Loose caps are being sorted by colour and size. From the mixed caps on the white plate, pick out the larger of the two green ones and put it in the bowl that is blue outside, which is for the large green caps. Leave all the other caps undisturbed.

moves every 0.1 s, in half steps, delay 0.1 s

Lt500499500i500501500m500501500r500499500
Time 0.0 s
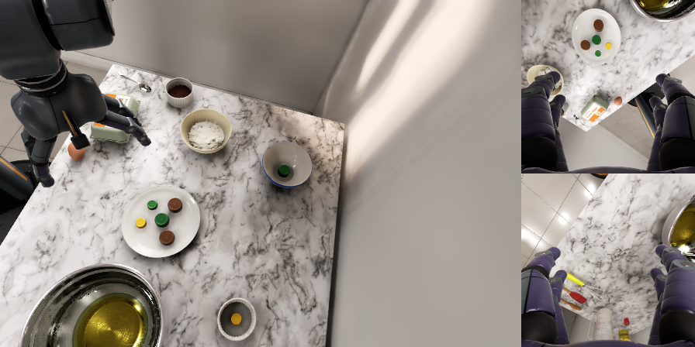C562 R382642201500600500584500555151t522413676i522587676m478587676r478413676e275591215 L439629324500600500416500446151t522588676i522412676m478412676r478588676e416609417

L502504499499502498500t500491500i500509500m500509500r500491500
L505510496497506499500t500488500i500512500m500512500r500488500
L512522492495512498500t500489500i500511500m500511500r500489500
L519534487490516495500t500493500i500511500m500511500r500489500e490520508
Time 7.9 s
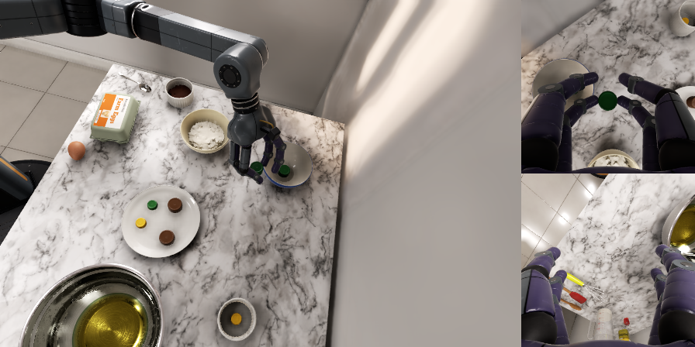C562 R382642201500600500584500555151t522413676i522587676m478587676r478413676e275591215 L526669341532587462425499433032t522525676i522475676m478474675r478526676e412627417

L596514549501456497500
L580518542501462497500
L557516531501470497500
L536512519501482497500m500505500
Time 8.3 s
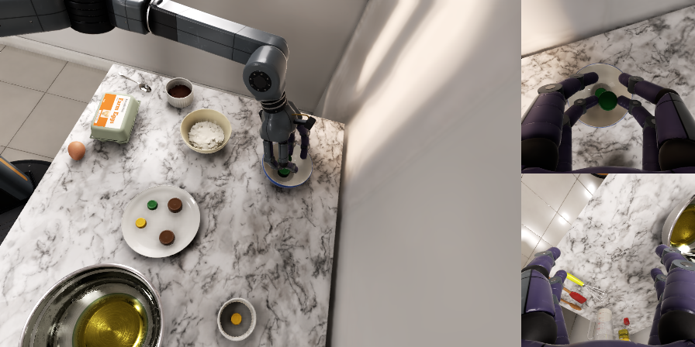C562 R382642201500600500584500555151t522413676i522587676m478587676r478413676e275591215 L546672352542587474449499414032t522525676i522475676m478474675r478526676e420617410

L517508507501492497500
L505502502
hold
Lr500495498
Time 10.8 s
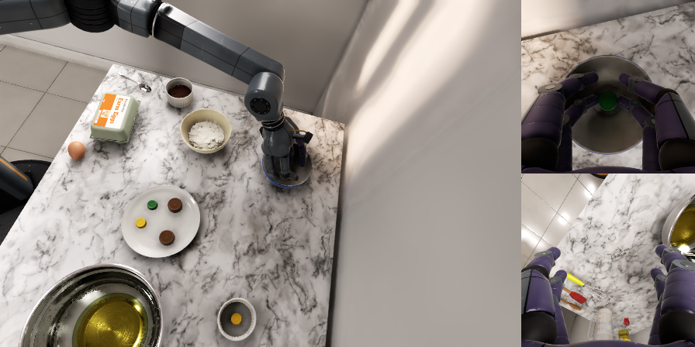C562 R382642201500600500584500555151t522413676i522587676m478587676r478413676e275591215 L549689353545587477454500411032t522525676i522475676m478474676r478525676e423612406

Lm500497499r500503499
Lm500497499r500504500
Lm500497501r500504501
Lr500503501
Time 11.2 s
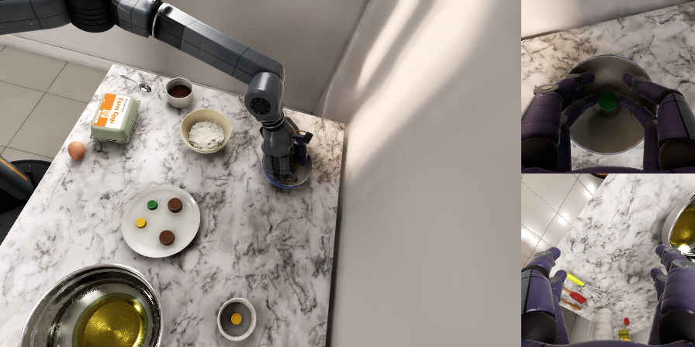C562 R382642201500600500584500555151t522413676i522587676m478587676r478413676e275591215 L549689353545587477454500411043t522531676i522469676m478471675r478528675e423612406

hold
Lr500501500
hold
L500494500t500504500i500496500m500496500r500505500
L500468500t500513500i500487500m500487500r500513500
L497438499t500520500i500480500m500480500r500520500
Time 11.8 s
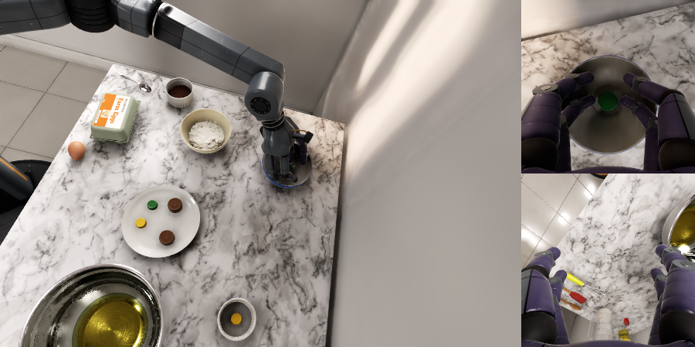C562 R382642201500600500584500555151t522413676i522587676m478587676r478413676e275591215 L549688353545587477454500411049t522534676i522466676m478466676r478534676e423612406

L498414501t500523500i500476500m500476500r500523500
L496404501
L492410503
L487420506
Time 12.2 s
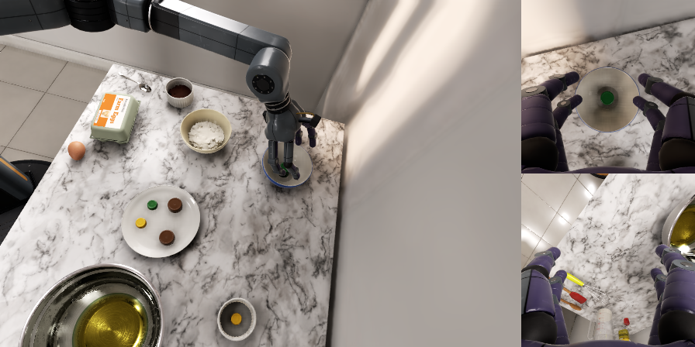C562 R382642201500600500584500555151t522413676i522587676m478587676r478413676e275591215 L549670353545586477454500411098t522559676i522442676m478442676r478557676e421614409

L484436508
L484452508r500501500
L485468505
L489480504
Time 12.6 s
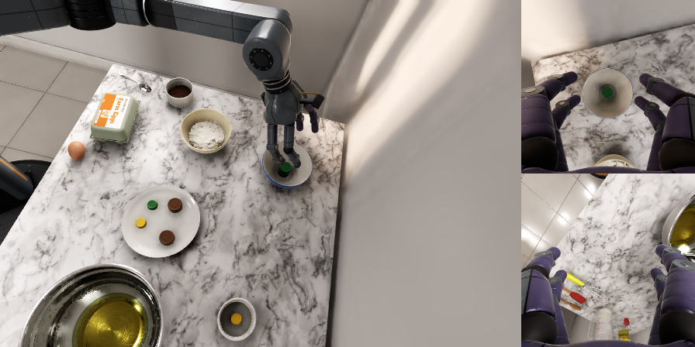C562 R382642201500600500584500555151t522413676i522587676m478587676r478413676e276591215 L545657355545586477454500411100t522560676i522440676m478440676r478559676e419617411

L495490504
hold
hold
L499498498
hold
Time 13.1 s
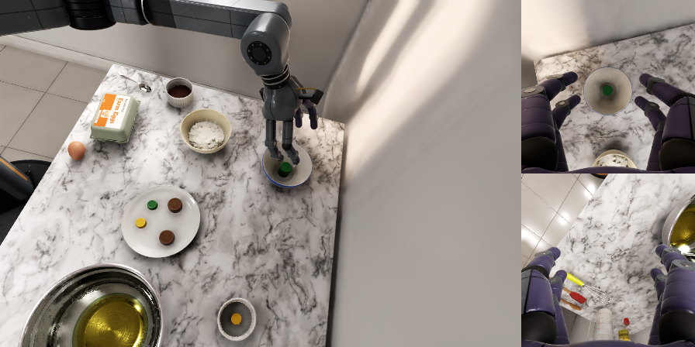C562 R382642201500600500584500555151t522413676i522587676m478587676r478413676e275591215 L544655356545586477454500411100t522560676i522440676m478440676r478559676e419617411

hold
hold
L499498498
hold
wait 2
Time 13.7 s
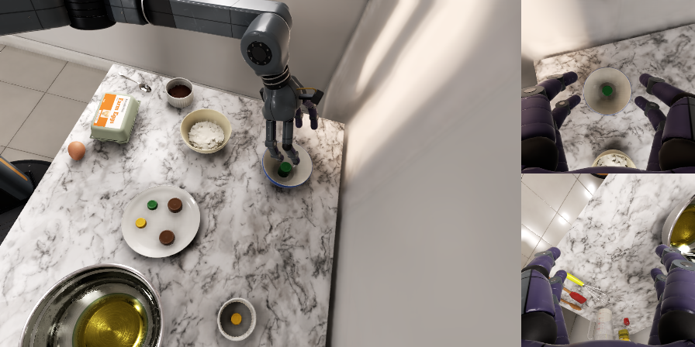C562 R382642201500600500584500555151t522413676i522587676m478587676r478413676e275591215 L544655355545587477454500411100t522560676i522440676m478440676r478559676e419617411

hold
hold
hold
hold
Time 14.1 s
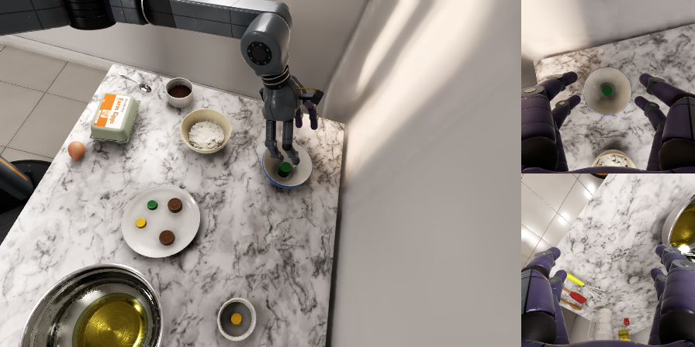C562 R382642201500600500584500555151t522413676i522587676m478587676r478413676e275591215 L544655355545587477454500411100t522560676i522440676m478440676r478559676e419617411

hold
hold
hold
hold
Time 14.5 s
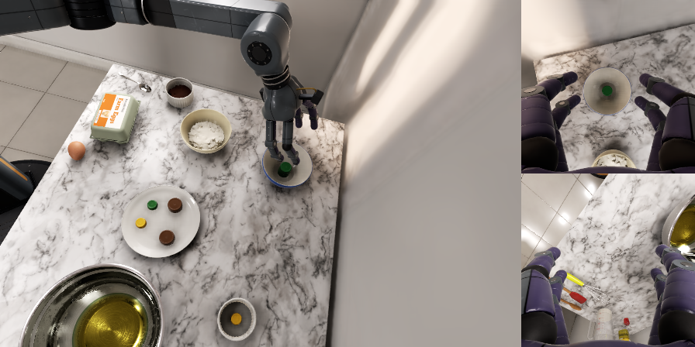C562 R382642201500600500584500555151t522413676i522587676m478587676r478413676e275591215 L544655355545587477454500411100t522560676i522440676m478440676r478559676e419617411

done
